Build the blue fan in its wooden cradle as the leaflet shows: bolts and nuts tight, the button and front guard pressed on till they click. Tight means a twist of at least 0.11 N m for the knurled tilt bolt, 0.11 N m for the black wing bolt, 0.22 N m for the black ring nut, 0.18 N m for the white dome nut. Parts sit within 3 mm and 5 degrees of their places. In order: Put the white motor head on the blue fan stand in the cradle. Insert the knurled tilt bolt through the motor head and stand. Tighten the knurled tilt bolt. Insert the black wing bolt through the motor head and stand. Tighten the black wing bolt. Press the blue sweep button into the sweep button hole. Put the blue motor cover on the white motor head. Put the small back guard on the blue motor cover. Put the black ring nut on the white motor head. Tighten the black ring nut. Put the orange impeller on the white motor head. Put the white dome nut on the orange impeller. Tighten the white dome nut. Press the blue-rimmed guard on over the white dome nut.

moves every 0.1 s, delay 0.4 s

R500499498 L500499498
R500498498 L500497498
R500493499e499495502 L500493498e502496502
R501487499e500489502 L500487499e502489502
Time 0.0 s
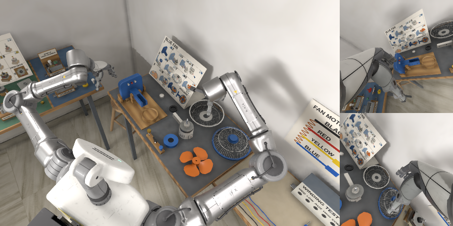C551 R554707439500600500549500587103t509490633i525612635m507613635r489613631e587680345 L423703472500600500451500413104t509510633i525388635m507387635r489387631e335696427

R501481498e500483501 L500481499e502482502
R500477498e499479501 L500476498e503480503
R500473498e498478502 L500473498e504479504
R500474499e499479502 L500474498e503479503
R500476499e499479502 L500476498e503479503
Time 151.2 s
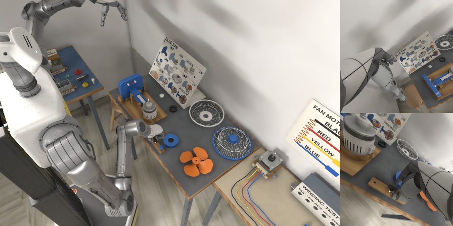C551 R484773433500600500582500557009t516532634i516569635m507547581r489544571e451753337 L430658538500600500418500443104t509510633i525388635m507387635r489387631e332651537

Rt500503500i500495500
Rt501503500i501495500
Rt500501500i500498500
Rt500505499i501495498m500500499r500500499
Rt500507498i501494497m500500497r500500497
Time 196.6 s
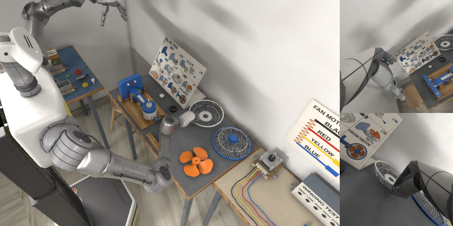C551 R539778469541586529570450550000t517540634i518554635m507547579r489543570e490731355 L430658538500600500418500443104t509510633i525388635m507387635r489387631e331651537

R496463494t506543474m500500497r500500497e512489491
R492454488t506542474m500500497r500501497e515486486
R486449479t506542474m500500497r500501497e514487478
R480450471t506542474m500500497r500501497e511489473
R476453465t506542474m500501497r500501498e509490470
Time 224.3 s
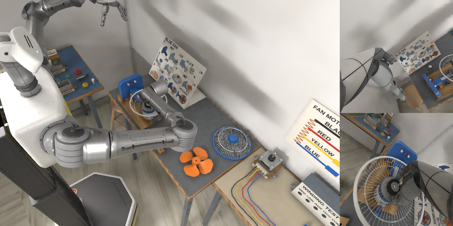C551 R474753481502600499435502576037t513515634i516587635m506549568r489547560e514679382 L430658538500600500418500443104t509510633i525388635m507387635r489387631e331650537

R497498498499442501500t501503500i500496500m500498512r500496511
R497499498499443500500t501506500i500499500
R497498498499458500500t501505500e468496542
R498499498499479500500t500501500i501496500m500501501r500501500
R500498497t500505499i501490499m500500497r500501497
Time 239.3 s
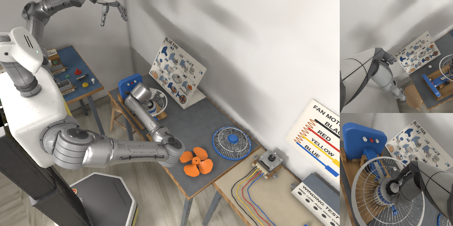C551 R474753481500600499535501594029t514520634i517582636m507548568r489546560e503710377 L430658538500600500418500443104t509510633i525388635m507387635r489387631e332650537

R497500500500528500500t502528493
R496500500500529499500t503528493i503474493
R496500501500528499500t503529493
R494500502500518500500t503528493i504476493
R494500504500508500500t503527493
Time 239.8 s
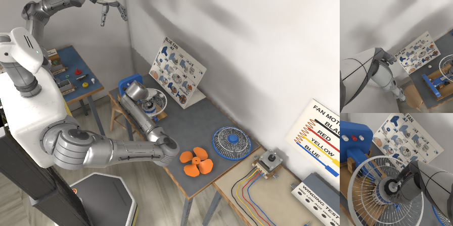C551 R474753480500600499566501575027t514520634i517579635m507549568r489547560e495717382 L430658538500600500418500443104t509510633i525388635m507387635r489387631e331650537

Rt502527493
R495499503501501500500t502527493
R499499499500500500500t502528493
Rt502528493
Rt502527493
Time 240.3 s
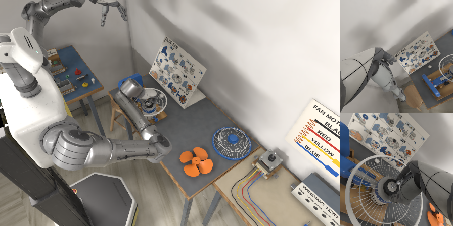C551 R475754480500600499583501556026t514521634i517577635m507549568r489546560e489721387 L430658538500600500418500443104t509510633i525388635m507387635r489387631e331651537

Rt502527493
Rt502527493
R500499498500500500500t502527493
Rt502527493
Rt502527493
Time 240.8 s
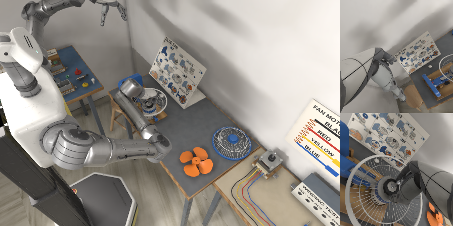C551 R475754480501600498583501556025t514521634i517577635m507549568r489546560e489721386 L429658538500600500418500443104t509510633i525388635m507387635r489387631e331651537

Rt502527493
R500499498t502527493
Rt502527493
Rt502527493
Rt502527493
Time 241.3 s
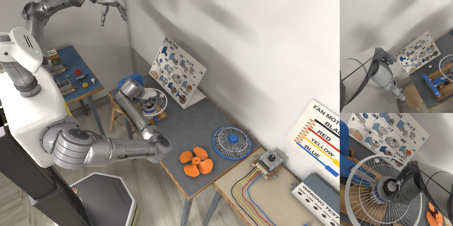C551 R475754479501600498583501556025t514521634i517577635m507549568r489546560e490721386 L429658538500600500418500443104t509510633i525388635m507387635r489387631e331650537

Rt502523495i502479495
Rt501510498i501491498
Rt500499500i499500500
Ri500501500
Rt500499500
Ri501500500
Rt500498500i500502500
Rt499494500i500506500m500499502r500499502
Ri499509500m500498507r500499506
Rt499497500i498509500m500498508r500499506
Ri498507500m500499508r500499506
Rm500500505r500499505
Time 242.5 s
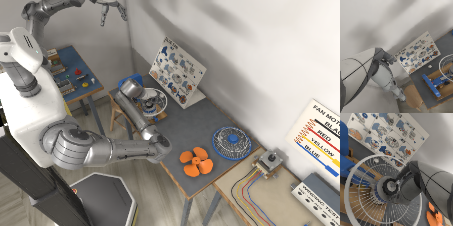C551 R475754479501600498583501556030t513518634i518580635m507549568r489546560e490721386 L430658538500600500418500443104t509510633i525388635m507387635r489387631e332651537

R500499499500499500500m500500503r500498504
R498500501501488501500m500500502r500499503
R494500504502472501500i500501500
R495500503501461501500i500499500e527481479
R498499500501459501500t500498500i501500500e530476478
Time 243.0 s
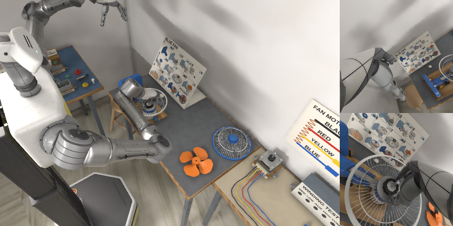C551 R475753479501600498583501556038t513514634i516590635m507547579r489544569e490721386 L430658538500600500418500443104t509510633i525388635m507387635r489387631e332651537

R500499498501470501500t500502500i501495500
R499499498501484501500t501505500i501492500
R499499499500494501500t501509500i500489500
R499499499500497501500t501508500i500489500
R500499498500500500500t501507500i500501500
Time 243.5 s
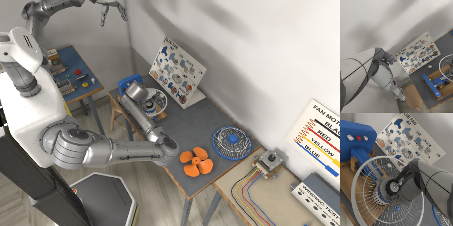C551 R474754481501600499543500590039t512513634i516591635m507547580r489543571e501713377 L430658538500600500418500443104t509510633i525388635m507387635r489387631e332651537

R500499498501504500500t499499500i501497500
R499499498501506500500t500509498i502486498m500500498r500500498
R499500499500506500500t501518496i503474495m500500496r500500497
R500500498500513500500t501523494i503472493r500500497
R499499498500521500500t502526493i503471492m500500497r500500497
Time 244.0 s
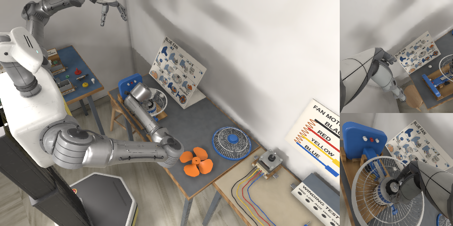C551 R474754481501600499535501594028t514521634i516585635m507547580r489543571e501712376 L430658539500600500418500443104t509510633i525388635m507387635r489387631e331651537

R498499498500526500500t502527493i503472493m500500497r500500497
R497499499500528500500t502527493m500500497r500500497e480512521
R497500500500529500500t502526493m500500497r500500497
R496500501500528500500t502527493i501475493m500500497r500501497
R495500501500520500500t502527493i502474493m500500497r500501497
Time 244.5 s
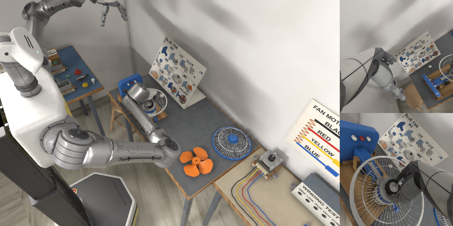C551 R474754480500600500556500583025t514521634i517580635m507547576r489544567e496717380 L430658538500600500418500443104t509510633i525388635m507387635r489387631e331650537

R494500503t502526493m500500497r500501497
R494500504500504500500t502526493m500501497r500501498
R494500504500502500500t502526493
Rt502526493m500501499r500502499
R499499500500500500500t502525494m500501499
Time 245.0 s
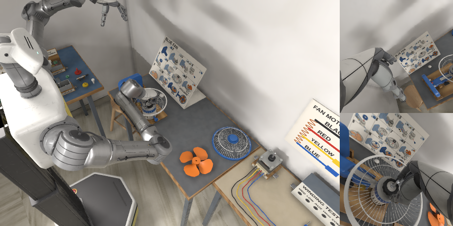C551 R475753479500600500584500554023t514522634i517576635m507547571r489545562e488722386 L430657538500600500418500443104t509510633i525388635m507387635r489387631e332651537

Rt502525494
Rt502525494i502477493
Rt502526493
R497499501t502526493
R500499499500500500500t502526493
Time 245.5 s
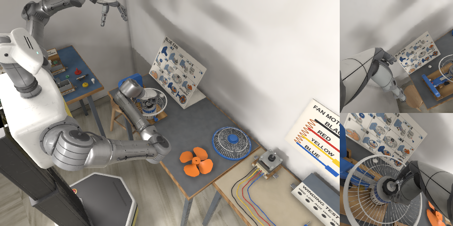C551 R475753479500600499584500554023t514522634i518576635m507548568r489547560e489722386 L430658538500600500418500443104t509510633i525388635m507387635r489387631e331651537

Rt502525493
Rt502525493
Rt502525493
R500499498500500500500t501525493
Rt501525494
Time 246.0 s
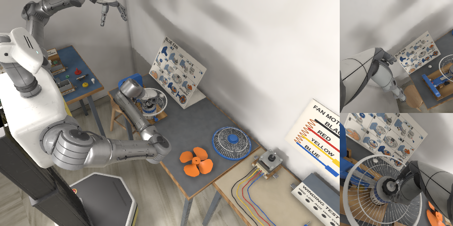C551 R476754479501600499584500554023t514523634i517575635m507549567r489547560e489722386 L430658538500600500418500443104t509510633i525388635m507387635r489387631e331651537

R500499499t501524494
Rt501524494
Rt501523494i503479494
Rt500511498i501490498
Rt500499500i499500500
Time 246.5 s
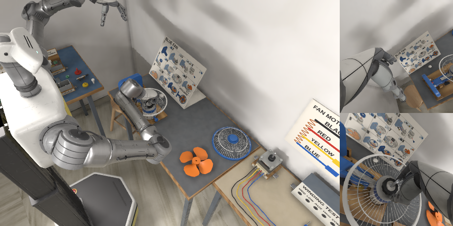C551 R476754479501600498584500554024t514522634i516576635m507549567r489547560e489722386 L430658538500600500418500443104t509510633i525388635m507387635r489387631e332651537

Ri500501500
hold
Rt500501500i501501500
Rt500499500i500501500
Rt499496500i500505500m500500501r500499501
Rt499492500i500509500m500499506r500498505
Rt499494500r500497507
Rt500497500m500500506r500497507
Rm500500506r500499506
Rt500501500i500502500m500500506
R497499501501496501500m500499505
